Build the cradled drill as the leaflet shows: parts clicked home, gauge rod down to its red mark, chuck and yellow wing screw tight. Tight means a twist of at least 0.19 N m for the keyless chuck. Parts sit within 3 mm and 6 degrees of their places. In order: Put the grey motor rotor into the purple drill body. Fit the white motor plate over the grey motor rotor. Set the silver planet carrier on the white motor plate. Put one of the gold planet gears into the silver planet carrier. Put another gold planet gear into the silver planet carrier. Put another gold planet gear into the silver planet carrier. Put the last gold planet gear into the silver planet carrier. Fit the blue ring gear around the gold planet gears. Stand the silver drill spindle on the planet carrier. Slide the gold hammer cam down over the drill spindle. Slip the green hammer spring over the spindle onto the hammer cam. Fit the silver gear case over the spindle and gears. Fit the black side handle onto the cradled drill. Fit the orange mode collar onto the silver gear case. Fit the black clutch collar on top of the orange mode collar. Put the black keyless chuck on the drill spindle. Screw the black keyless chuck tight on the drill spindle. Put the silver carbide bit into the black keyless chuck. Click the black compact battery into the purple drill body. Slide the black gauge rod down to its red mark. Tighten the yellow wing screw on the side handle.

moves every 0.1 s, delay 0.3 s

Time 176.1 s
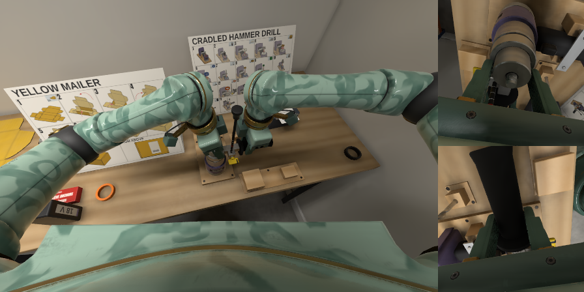C560 R519611312495600500523502403034e594550301 L498605308526596507478499597047e418578294

L500502500
L500494500e501498502
R500499500 L500485500
L500480499
L500483499
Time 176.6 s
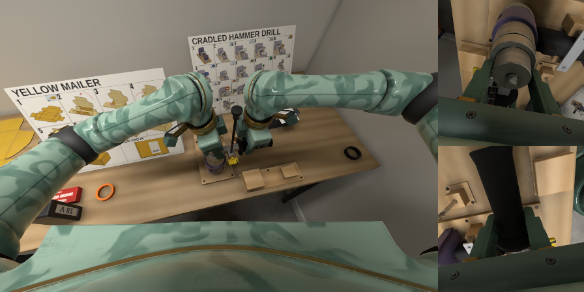C560 R519611312495600500523502403034e594550301 L498605308525597506478499597047e418578294

L500489500
L500494500
hold
hold
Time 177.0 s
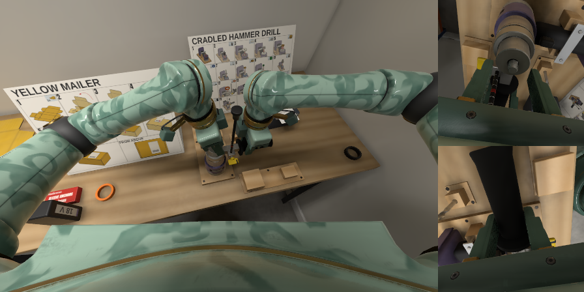C560 R519611312495600500523502403034e594550301 L498598308525597506477499597047e418572297

hold
R500499500500500500521
hold
R500500499
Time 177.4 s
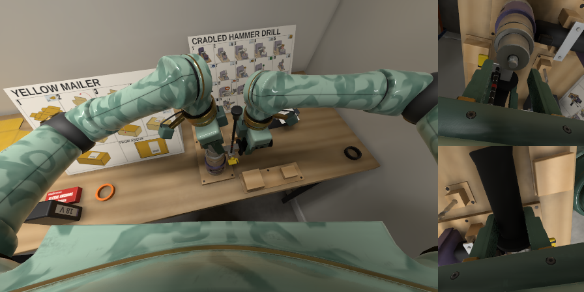C560 R519611312495600500523502403034e594550301 L498597308525597506477500597047e418572298

hold
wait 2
R500488500 L496496501
R500477499 L490492502
R503474499500501500500 L476493503
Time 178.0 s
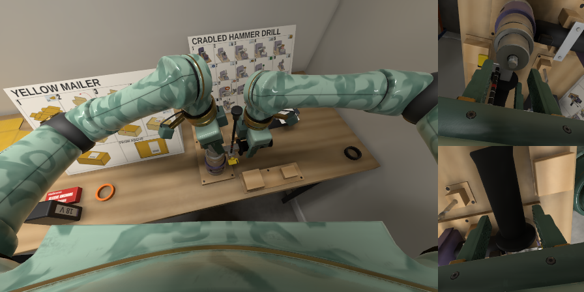C560 R519611312495600500523502403055e594550301 L498597308525597506477500597047e418572298

R509476500500502499500 L461497504500499500523e465500486
R524482502500505498500 L451501504500496500500e457503478
R540489504500508497500 L448504501500494500500e454502472
R550495504500510496500 L448506497e454502466
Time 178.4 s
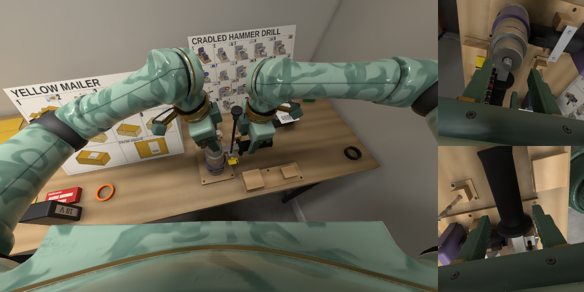C560 R520602312495600501522502402055e596543301 L491595309525596507477499597047e408570295

R552499504500510496500 L448508494500501501500e457501462
R553503504499510496500 L448511492499504501500e459500458
R553505504499510496500 L448513490499504501500e462498455
R553506504500510496500 L449514488500500501500e463495451
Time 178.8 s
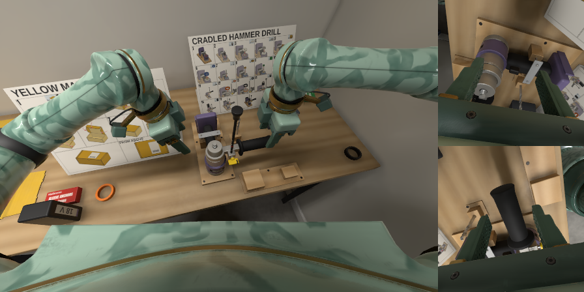C560 R538598314500600501510501401055e610539292 L468597309525596508472499596070e389571280

R553507504500511495500 L451515486500496501500e465489448
R552509504499511495500 L454515485500490500500e470481448
R552511504499510496500 L457515485500486500500
R552513504499510496500 L463515487499483501500
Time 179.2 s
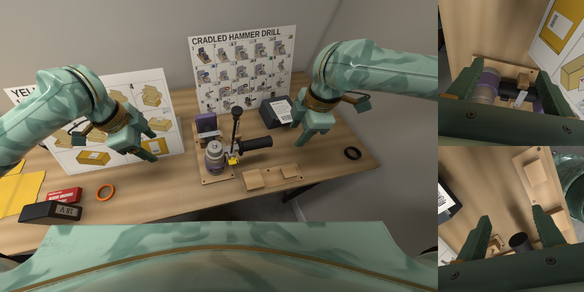C560 R558599316504600501497501400055e620539281 L448601305525597507475500597070e376570265

R551514504499510496500 L469513488499482501500
R550516505500510495500 L473512489500481501500
R549518504499510495500 L475511490500481500500
R548520504499510496500 L477511490500481500500
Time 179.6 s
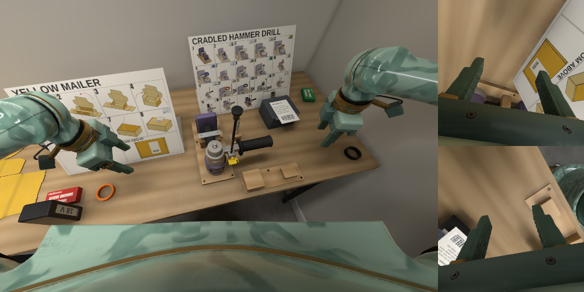C560 R583605318511599497479500402055e629541267 L428609299522597512454500589070e363555241

R547523504499510496500 L478511489500481500500
R546526504499510496500 L479512489499481500500
R544528504499510496500 L479512489499481500500
R538528503499509497500 L478514489500481500500
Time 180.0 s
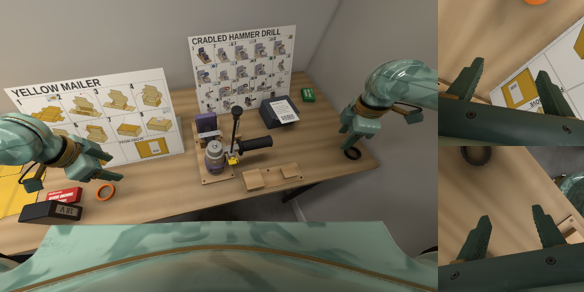C560 R605613320516599493465499406055e632543261 L418614294518597518431499573070e360533236

R532527503499508497500 L477516487500482500500
R523521502499506497500 L477519486500482500500
R513513502500504498500 L479521486500483500500
R505506501 L485520490499488500500
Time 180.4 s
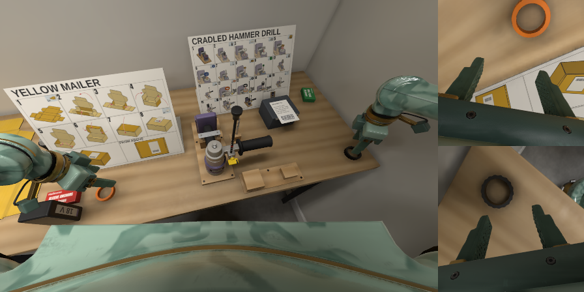C560 R623626321519597488452499412055e631546262 L408620289512597522413500550070e361523235

L492516494499493501500
R500500500 L497508497
L499502499500499500500
hold
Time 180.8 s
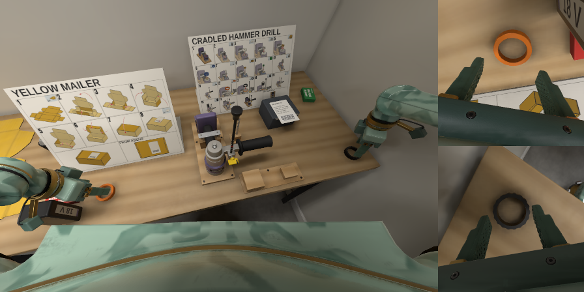C560 R628631322521597487447500415055e630548263 L401628284508597523405500531070e361525234

hold
hold
hold
L503507502
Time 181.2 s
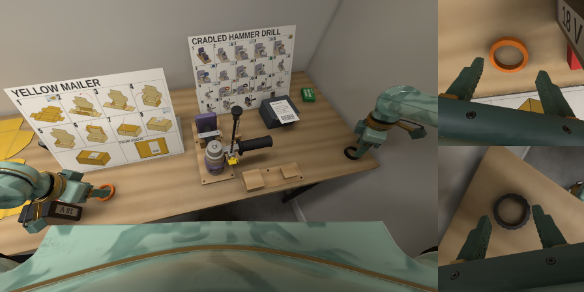C560 R628631322521597487447500415055e630548263 L400630284507597523404500529070e361525234

L505514504
L504516504
L502515502
L501512501
L500509500
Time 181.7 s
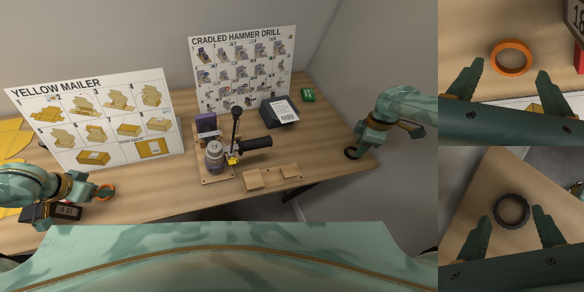C560 R628631322521597487447500415055e630548263 L401635285507597523404500529070e360532234

L500505500
hold
hold
L500500499
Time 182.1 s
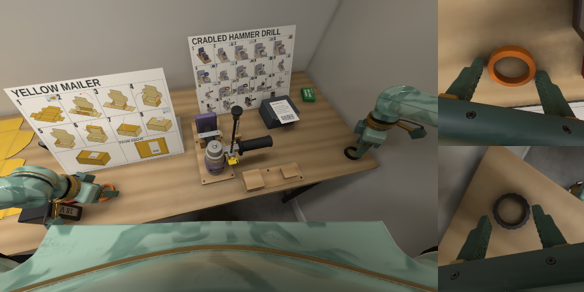C560 R628631322521597487447500415055e630548263 L401638286507597524404499529070e360537234

L500499499
L500499499500500500460
L500499500500500500460
L500499500500500500460
L500499500500500500490
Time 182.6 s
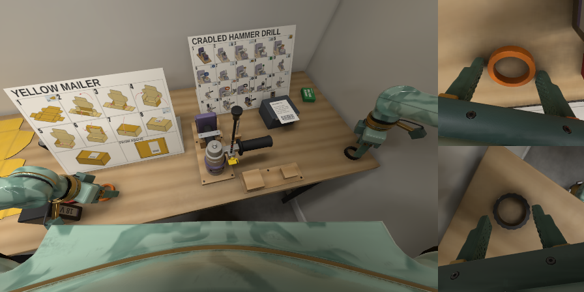C560 R628631322521597487447500415055e630548263 L402638285507597523404499529070e360536234

L500495500500500500490
L500488500500500500490
L505481503
L513477509500501500500
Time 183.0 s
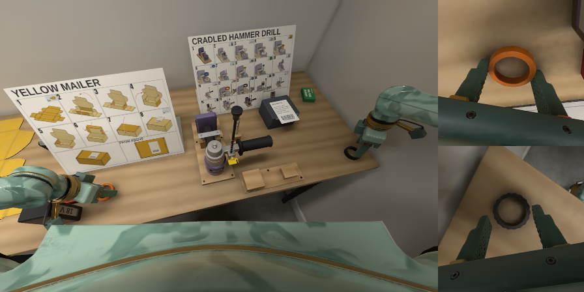C560 R628631322521597487447500415055e630548263 L402638285506597523404499529057e360536234

L521474516500506500500
L529470521500512499500
L534468521500516499500
L535470519500517500500
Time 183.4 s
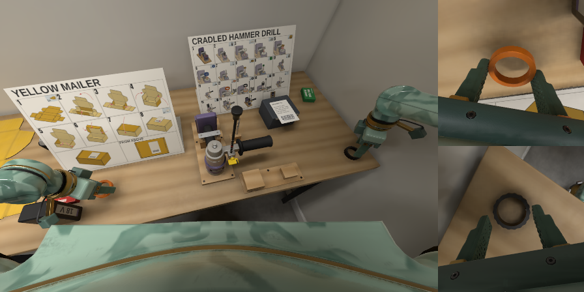C560 R628631322521597487447500415055e630548263 L404631287506597523404499529057e360533235

L535473518501518500500
L535475517501519500500
L536475515500519500500
L539475515500519500500
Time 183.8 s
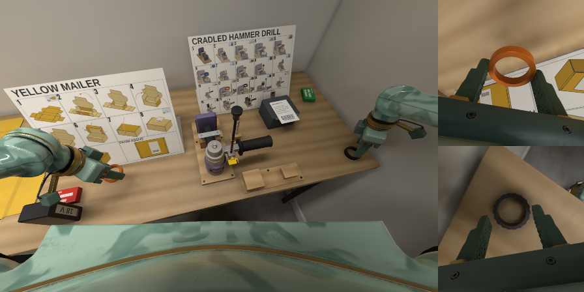C560 R628631322521597487447500415055e630548263 L420616297512597521414500552057e361550239

L542476514500517500500
L545477513500515500500
L547478512500512500500
L549479510500509500500
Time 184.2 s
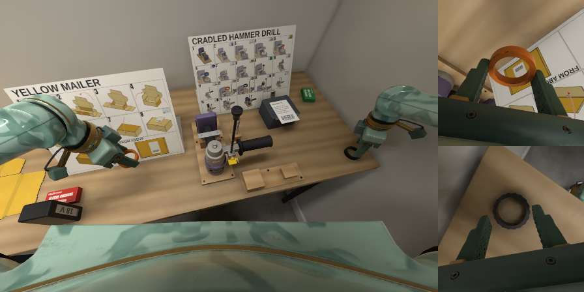C560 R628631322521597487447500415055e630548263 L436605304518597517432500574057e370566256

L550481508501506500500
L550483506
L551486503500501500500e543494542
L553489500e547495537
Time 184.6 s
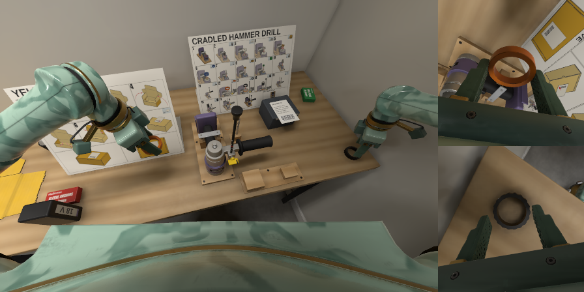C560 R628631322521597487447500415055e630548263 L457596309520597513445500584057e385568279

L552493498500502499500e546496530
L550497496500503499500e545499523
L542502494500504499500
L530506494501504499500
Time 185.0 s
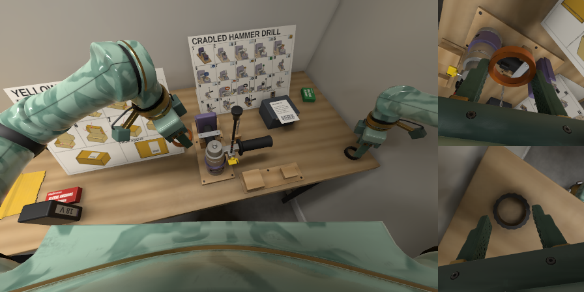C560 R628631322521597487447500415055e630548263 L480591310520597513447499585057e405565296

L516510495500503499500
L506513498500502499500
L501511500
hold
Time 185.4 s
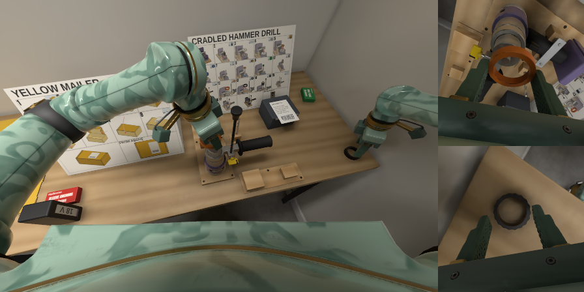C560 R628631322521597487447500415055e630548263 L496593308521597512452499588057e418567300

hold
hold
L499501499
L498502499
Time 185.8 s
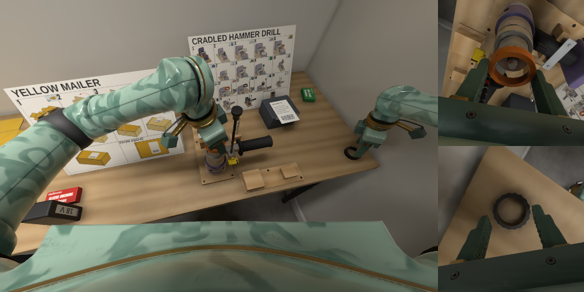C560 R628631322521597487447500415055e630548263 L497596308522597512453500588057e418570299

L498504498
L499504499
L500504499
L500505500
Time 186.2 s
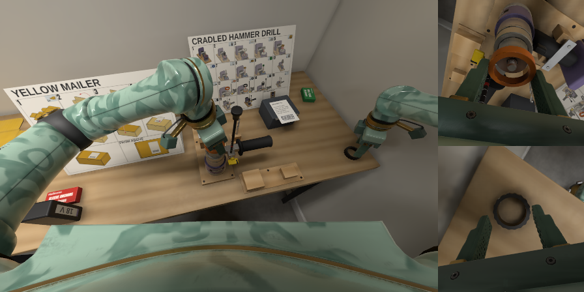C560 R628631322521597487447500415055e630548263 L496597308522597512453500588057e417571298

L500505499
L500505499e501507497
L500504500e501507497
L500504500e501506497
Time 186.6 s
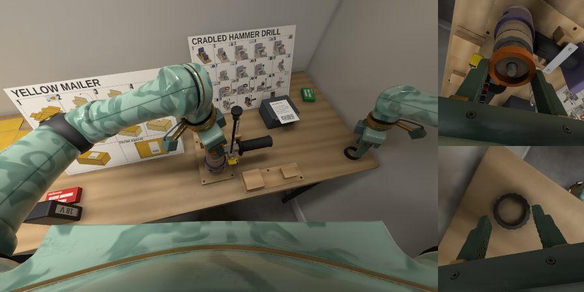C560 R628631322521597487447500415055e630548263 L496600308522597512453500588057e417572297

L499504500
L499505499
L500505499
L500505500
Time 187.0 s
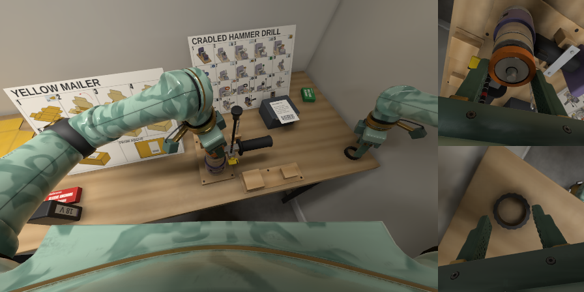C560 R628631322521597487447500415055e630548263 L496602308522597512453500588057e418575296

L500504500
L500504499
L500504499500500500510
hold
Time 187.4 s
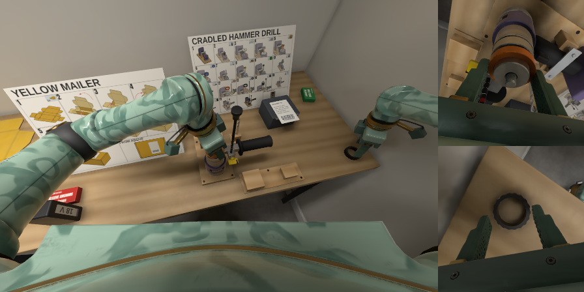C560 R628631322521597487447500415055e630548263 L496604308521597512453500588057e418577295

hold
hold
hold
hold
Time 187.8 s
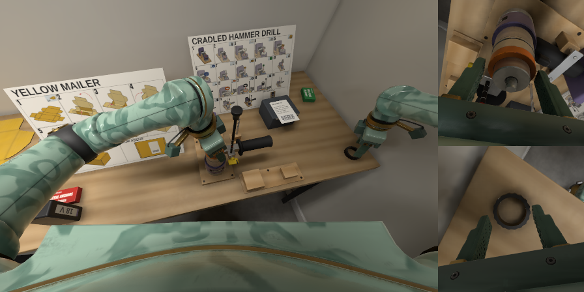C560 R628631322521597487447500415055e630548263 L496605307521597512453500588067e418578294

R502507499500500500512
R503514498
R502516499
R501515500
R500512500
R500509499
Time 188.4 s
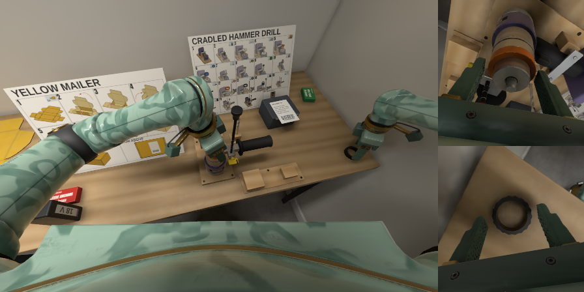C560 R629636321521597487447500415067e629550264 L496605307521597512453500588067e418578294

R500505499
hold
R500503500
hold
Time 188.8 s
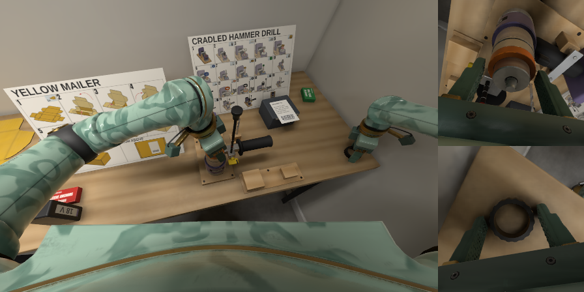C560 R629639321521597487447500415067e629551265 L496605308522597512453500588067e418578294

L500498500
R500501499 L500488500
R500499499500500500460 L500477501
R500499499500500500460 L499470501e500475514
R500497499500500500460 L495469501e497474512
R499487499500500500490 L482475506499498500500e485479504
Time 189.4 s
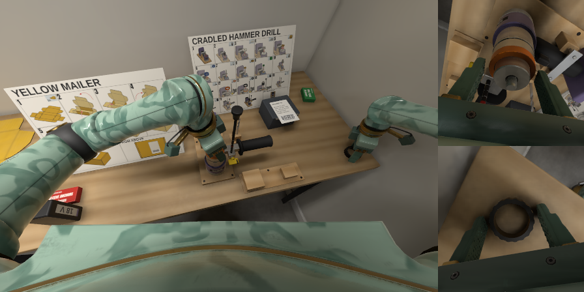C560 R629639321521597487447499415066e629551265 L496601307522597512453500588067e417573297

R497475501500500500490 L468483513499496500500e472486495
R486466503500500500490 L458488517500495500500e464491488
R474461506 L453490519500495500500e462493484
R466463508 L452491520500495500500e463494482
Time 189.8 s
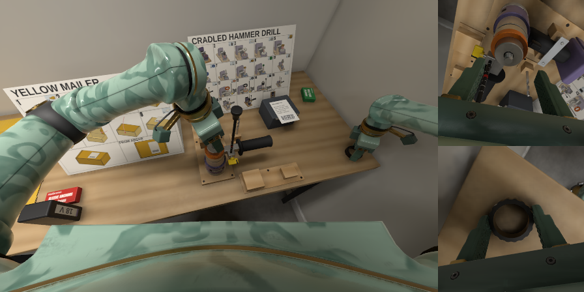C560 R629637321521597486447499415055e629550264 L493591309521597512452500588067e414565299

R460468509 L452491520500495501500e465494481
R457472510 L452491519500495501500e468493480
R456475510 L452490518500495500500e471492479
R460480508500498500500 L452490516500495500500e473492478
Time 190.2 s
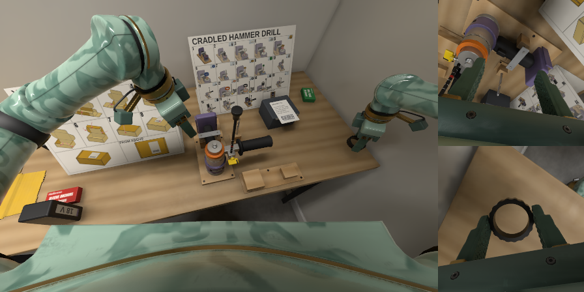C560 R617620324521597487448500415055e629545266 L471585318521597513445500583067e395561291

R466484506500494500500 L451489514500494501500e474491478
R474489505500489500500 L450489510500492501500e474490476
R480492504500487500500 L450489507500490500500e475489474
R480492503500494501500 L450488503500488500500e476488472
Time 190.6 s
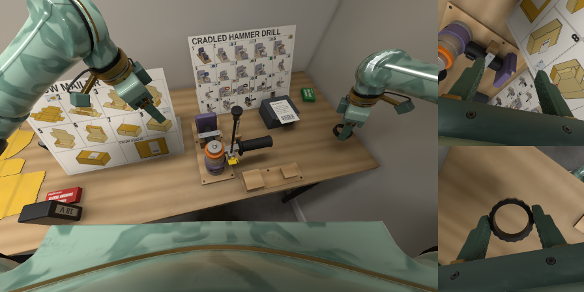C560 R599610328521597488450500414055e625542274 L450581325520597515439501579067e383558281

R480492503500505501500 L449488500500487501500e478487472
R484493502499513500500e491492513 L449488498500487501500
R488495501499517500500e492491511 L449488497500488501500
R490496500500518500500 L448487496500488500500
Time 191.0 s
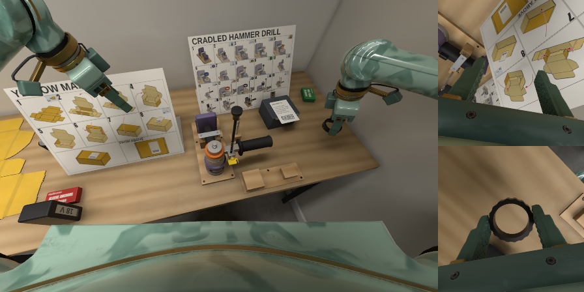C560 R590606330522597490460500409055e622541279 L428576328517597517427501568067e372553269

R491497499500518500500 L449488495500487500500
R492497500500518500500 L449491495500487501500
R492497500500518500500 L448493495500487501500
R491497500500518500500 L447497494500489500500
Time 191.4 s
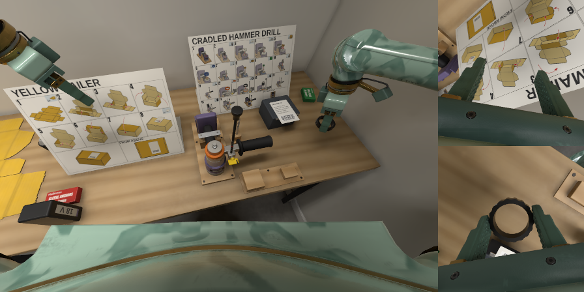C560 R584604330519597484438500421055e619538283 L405571326514597520416501554067e365546256

R488496500500518501500 L448500492500491500500
R481494501500515500500 L449503490500492501500
R474491503500511500500 L449505490501493501500
R463488504 L449508490501494500500
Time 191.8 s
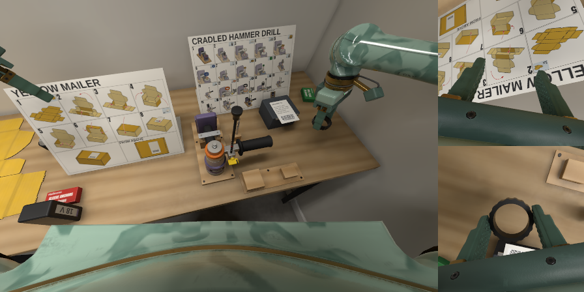C560 R581603330514597480419500441055e617536285 L382569324510597522407501538067e361540244

R454486504 L449511490500493500500
R450486503500500500500 L450514493500493501500
R449487503 L452519498500492501500
R449487501 L458526507500491500500
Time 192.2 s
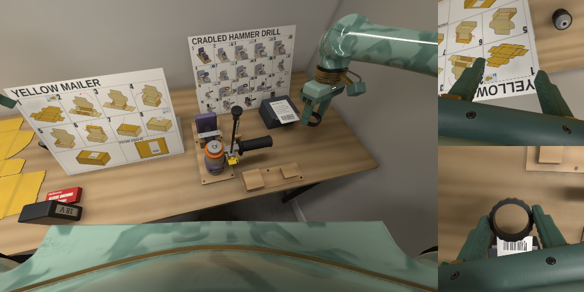C560 R567599332511597478412500452055e609533293 L360572319507597523404500528067e360534236

R449488500 L464532515500490500500
R449489498 L474534521500490501500
R449491496 L483532523500490501500
R449492492 L492524519500493501500
